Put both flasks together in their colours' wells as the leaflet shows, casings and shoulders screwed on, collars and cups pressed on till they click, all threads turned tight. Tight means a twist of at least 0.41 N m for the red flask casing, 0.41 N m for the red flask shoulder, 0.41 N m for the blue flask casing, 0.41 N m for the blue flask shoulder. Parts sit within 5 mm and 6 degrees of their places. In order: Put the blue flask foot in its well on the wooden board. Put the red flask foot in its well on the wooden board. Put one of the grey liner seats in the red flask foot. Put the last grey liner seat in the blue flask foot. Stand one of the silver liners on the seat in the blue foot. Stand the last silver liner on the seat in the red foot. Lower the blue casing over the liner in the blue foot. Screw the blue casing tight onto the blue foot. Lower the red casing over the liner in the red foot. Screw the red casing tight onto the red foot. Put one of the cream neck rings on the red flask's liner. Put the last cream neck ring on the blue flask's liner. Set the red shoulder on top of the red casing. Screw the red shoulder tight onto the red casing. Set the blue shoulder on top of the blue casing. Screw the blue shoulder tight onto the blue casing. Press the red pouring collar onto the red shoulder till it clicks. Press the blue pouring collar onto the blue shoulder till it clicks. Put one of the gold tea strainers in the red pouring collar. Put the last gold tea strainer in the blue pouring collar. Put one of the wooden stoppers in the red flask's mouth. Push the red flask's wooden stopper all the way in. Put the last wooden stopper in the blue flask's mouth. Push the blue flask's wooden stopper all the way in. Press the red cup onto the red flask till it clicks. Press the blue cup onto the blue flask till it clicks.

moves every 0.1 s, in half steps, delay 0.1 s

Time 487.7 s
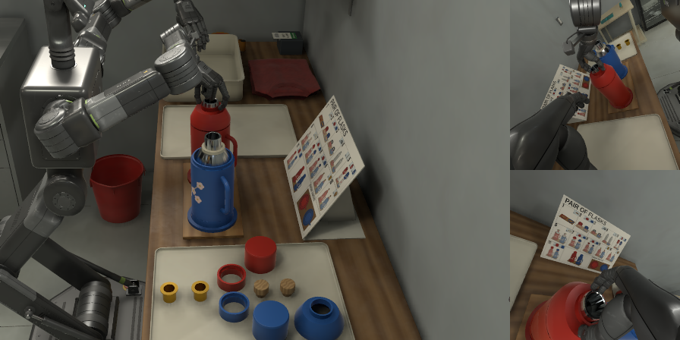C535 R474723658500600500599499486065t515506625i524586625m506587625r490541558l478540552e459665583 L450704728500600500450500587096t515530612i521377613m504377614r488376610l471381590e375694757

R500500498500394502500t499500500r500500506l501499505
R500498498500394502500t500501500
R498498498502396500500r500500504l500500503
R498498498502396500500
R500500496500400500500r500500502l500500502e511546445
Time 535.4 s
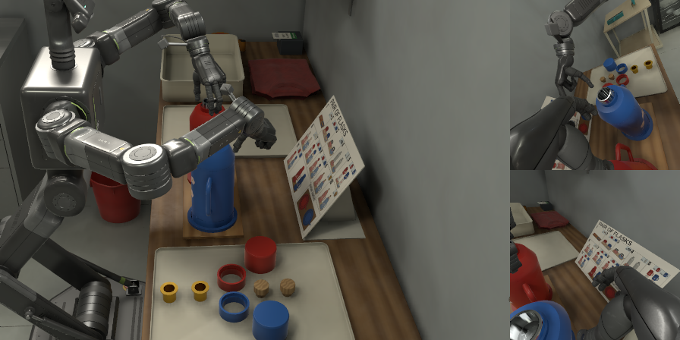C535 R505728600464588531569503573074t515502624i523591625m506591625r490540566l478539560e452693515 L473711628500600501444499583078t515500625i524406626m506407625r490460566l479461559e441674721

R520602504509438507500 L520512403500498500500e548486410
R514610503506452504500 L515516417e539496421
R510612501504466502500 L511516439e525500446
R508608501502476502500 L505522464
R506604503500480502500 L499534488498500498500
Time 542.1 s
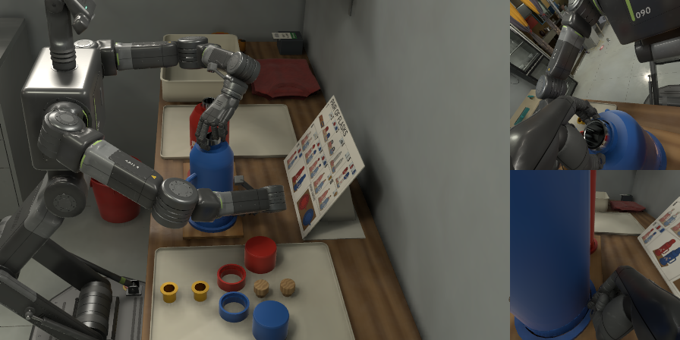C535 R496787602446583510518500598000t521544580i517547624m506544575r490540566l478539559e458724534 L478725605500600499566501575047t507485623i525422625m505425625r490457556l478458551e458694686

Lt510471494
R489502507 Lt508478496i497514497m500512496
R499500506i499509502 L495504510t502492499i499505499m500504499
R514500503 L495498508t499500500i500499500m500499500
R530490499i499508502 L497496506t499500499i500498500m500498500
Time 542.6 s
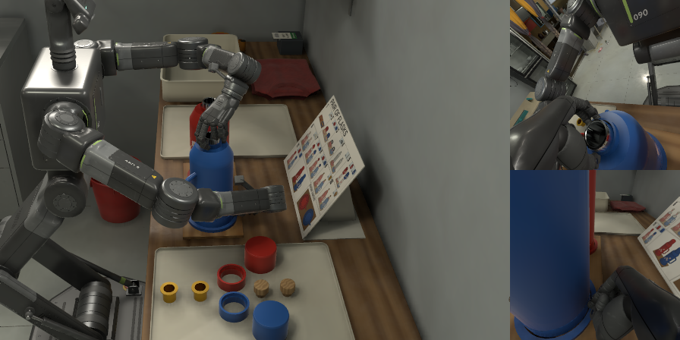C535 R496787602445583510518500598000t521544580i517551625m506544575r490540566l478539559e459725536 L478724605499600499568501574042t500482622i526423625m506427624r490457556l478458551e458694685

R541476493i500499500 Lt499501499i500498500m500498500
R547458490i500496499 Lt499501499i500498500m500498500
R545446488498502498500i501495499 L498494504t502507501i500495501m500494501r500501501l500501501
R524454472495514494500e500466472 L495474510500498500500t509511502i499489500m501487500r500500503l500500503
R498472454493526489500e474468407 L492450517500496500500t512515503i499486500m501481500r500501504l500501504
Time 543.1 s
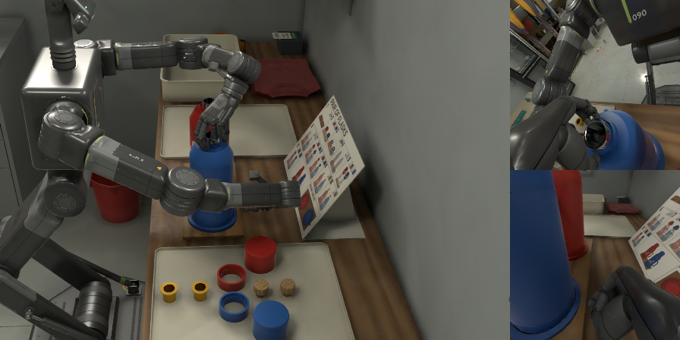C535 R506780600445583510518500598000t521544580i517550625m506544575r490540566l478539559e462721543 L478724605500600500568500573049t499485621i526419625m506422625r490457556l478458551e458693685

R480478430491540483500 L487442539500488500500t511510502i498491500m501484500r500501503l501503504
R475476418490548481500 L481446563500482500500t507505501i499498500m500495500r500503504l501502505
R474472409486556479500 L479456586500474500500t504501500m500502500r500502504e476484596
R470472407484560477500 L475472604500470500500t503500500m500504500e464488611
R466474401482564476500 L474484614500466500500r500500502l500500502
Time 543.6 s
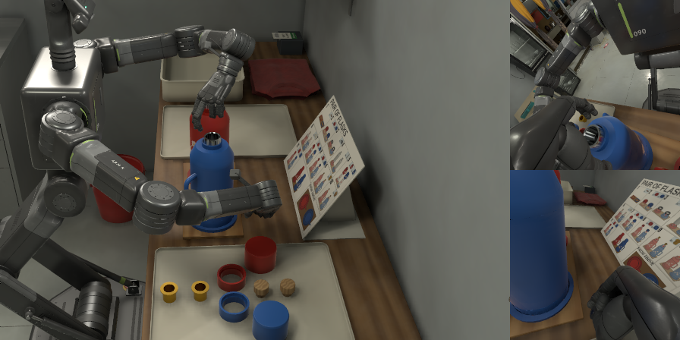C535 R504773580466592519557504582000t521544580i518548625m506544575r490540566l478539559e442709505 L474711620500600500556500583077t513499624i524408625m506406625r490460563l478461558e453687705

R466480399480564478500 L472488616500466500500r500500502
R468488399477564482500 L472490614500468500500
R469496397475566484500 L472488616500466502500l501500500e425504604
R472506401475564486500 L472488616500466502500e415502597
R477522412475560488500 L472488616500466500500
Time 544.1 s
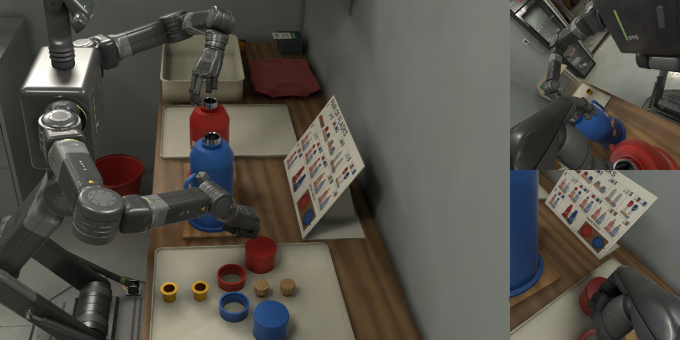C535 R496771552494599512593502536000t521544580i518548625m506544575r490540566l478539559e417701488 L467708650500600500528500596076t515499624i524408625m507407625r490460565l479461560e434689733

R484536432479546492500 L474488614502466500500
R491542461486528497500 L474488616502466502500e402502570
R495536484494512499500 L474490614500468502500
R498520496 L474488614500466500500
R500504500 L474488614502466500500
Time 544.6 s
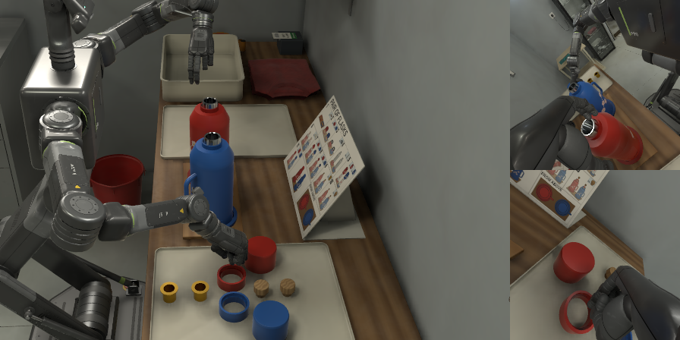C535 R494779540500600500600500508000t521544580i518548625m506544575r490540566l478539559e415703487 L461706680500600499498501600076t515499624i524408625m507407625r490460565l479461560e409691751

L472488614502466500500
L472488614500466500500
L474488612500466500500
L474488614502466502500
L475490608502468502500
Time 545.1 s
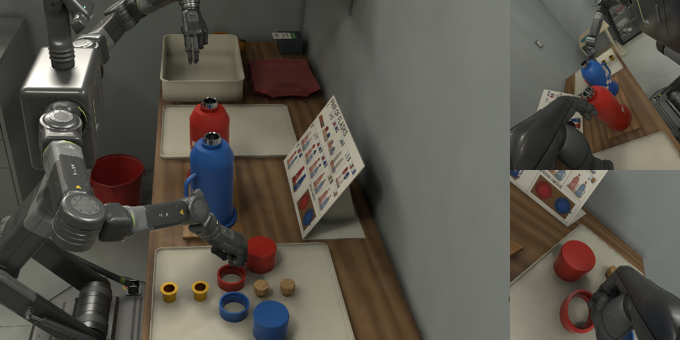C535 R494779540500600500600500508000t521544580i518548625m506544575r490540566l478539559e415703488 L454703710500600499467501594076t515499624i524408625m507407625r490460565l479461560e385694757

L480496593500474500500
L486508565500480500500
L493514536502488500500
L499510514
hold
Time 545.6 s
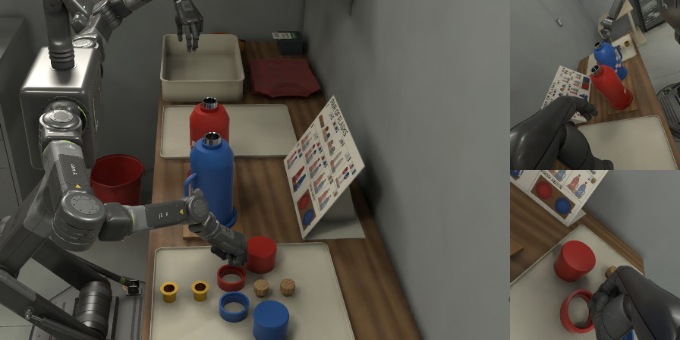C535 R494779540500600500600500508000t521544580i518548625m506544575r490540566l478539559e415703488 L449704728500600499450501587076t515499624i524408625m507407625r490460565l479461560e376695758

hold
hold
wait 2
R502502498 L502500496
R502502496
hold
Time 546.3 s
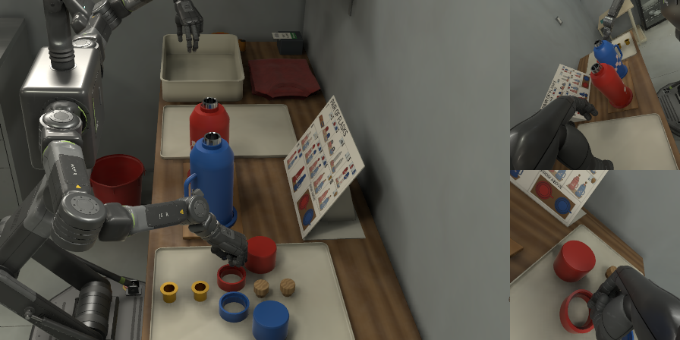C535 R494780540500600500600500509000t521544580i518548625m506544575r490540566l478539559e415703488 L450704727500600500450500586076t515499624i524408625m507407625r490460565l479461560e376695758

hold
L500498500
hold
Rt500500507i499507502m500500503
Rt498493527i499525505m499503520
Rt496470542i501541503m498520540
Rt495452535i506545498m499553544
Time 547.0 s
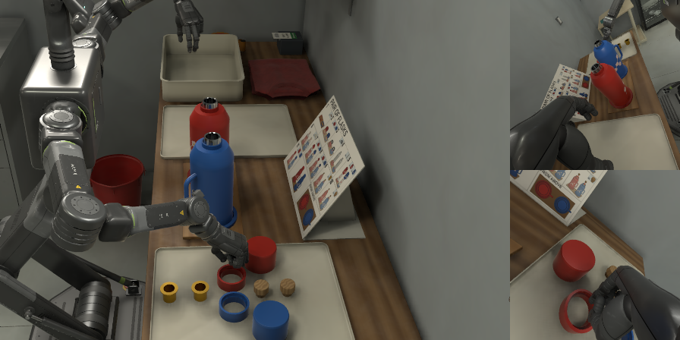C535 R494780539500600500600500508007t519537607i517571629m505547596r490540566l478539559e415703488 L450704727500600500450500587076t515499624i524408625m507407625r490460565l479461560e376695758

Rt497456517i506535495m501555529l501500500
Rt498471502i505519496m502539509
Rt499486498m501518500
hold
Rt500497499m500504500
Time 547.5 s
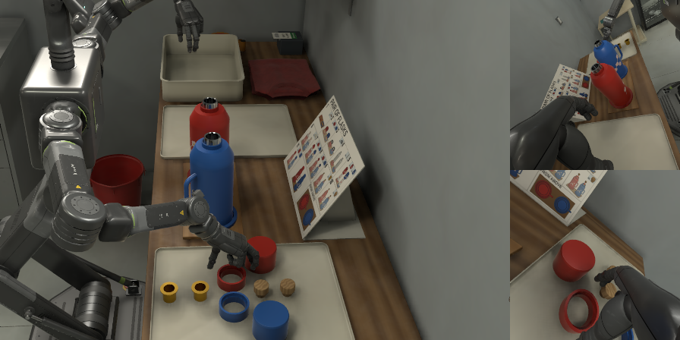C535 R494780539500600500600500508096t515490624i523605625m506604625r490540566l479539560e415703488 L450704727500600500450500587076t515499624i524408625m507407625r490460565l479461560e376695758

hold
hold
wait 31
R502514500t500504501i500497501m500496500
R504530500
R502538500t500503501e517504508
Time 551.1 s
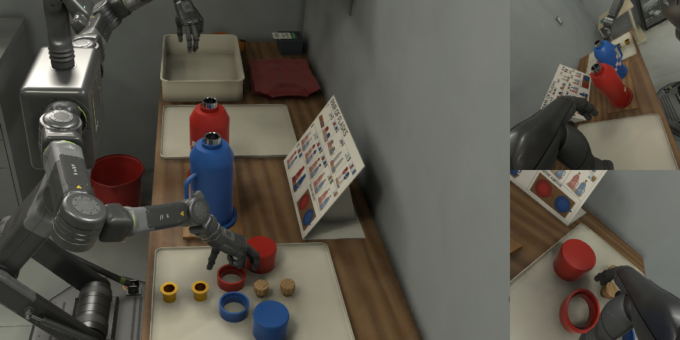C535 R494782540500600500600500508096t515490623i523604625m506604625r490540566l479539560e415703488 L450704727500600500450500587076t515499624i524408625m507407625r490460565l479461560e376695758

R502534500
R502528500
R500526500
R500516500
hold
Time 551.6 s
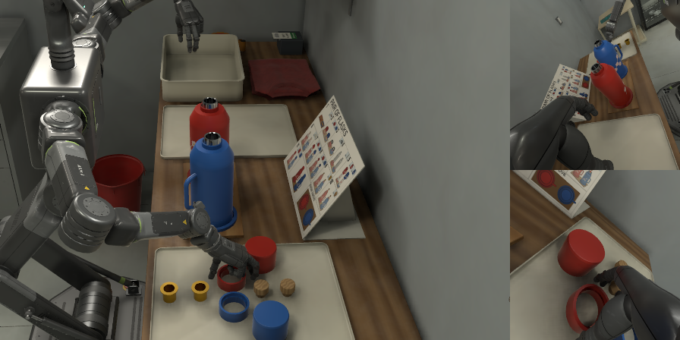C535 R494790540500600500600500508096t515491624i523603625m506603625r490540566l479539560e419705489 L450704727500600500450500587076t515499624i524408625m507407625r490460565l479461560e376695758

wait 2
Rt500506500i500495500m500494500
Rt500512500i500489500m500488500
Rt500512500i501489500m500487500
Rt500511500i501490500m500488501
Ri500489500
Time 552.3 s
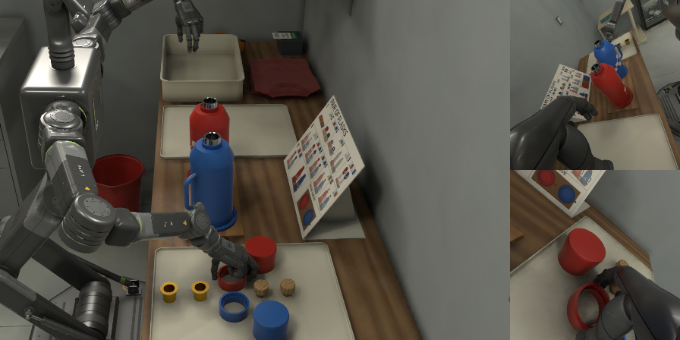C535 R494790540500600500600500509074t515502624i524591626m506591625r490540566l479539560e419706489 L450704727500600500450500587076t515499624i524408625m507407625r490460565l479461560e376695758

Rt500508500i499499500m500498500
Rt501521500i499496501m500494499r500500497l500501498
Rt502532497i499491500m500489498l501500497
Rt501532497i499486500m500485498r500500497l501500497
Ri499484500m500484498r500500497l501501497
